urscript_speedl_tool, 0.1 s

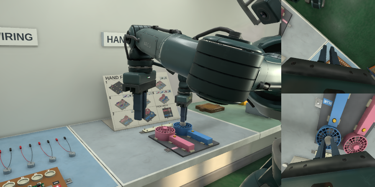R 211 339 1008, -1 100 -1, -45 -1 -89, 17. L 0 184 580, -1 100 0, -45 0 -89, 12. Base. Camera 417, 0 21 98, 100 -1 0

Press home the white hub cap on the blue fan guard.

speedl(in_tool([0.000, 0.000, 0.000, 0.00, 0.00, 0.00]), a=5) # right
rq_move(232) # right
speedl(in_tool([0.000, 0.000, 0.000, 0.00, 0.00, 0.00]), a=5) # left
rq_move(228) # left
set_base([0.000, 0.000, 0.00])
